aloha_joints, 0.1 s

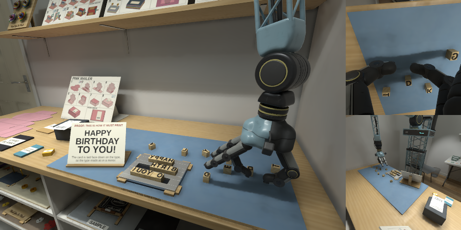R joints 26 66 -12 118 -82 -16 -24, 449 -285 58, 2 7 -100, 28 96 7, 26, tips 0 -26 157, 30 125 157, 0 23 160, -30 125 156. Torso joints 805. Camera 16 -167 374, 92 22 -31, 23 -97 -3
[0.462, 1.156, -0.216, 2.058, -1.425, -0.271, -0.421, 0.17, 0.000, -0.026, 0.157, 0.030, 0.125, 0.157, 0.000, 0.023, 0.160, -0.030, 0.125, 0.156, 0.805]

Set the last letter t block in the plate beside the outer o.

[0.401, 1.182, -0.306, 1.955, -1.683, -0.356, -0.118, 0.17, 0.000, -0.026, 0.157, 0.030, 0.124, 0.157, 0.000, 0.023, 0.160, -0.030, 0.125, 0.156, 0.805]
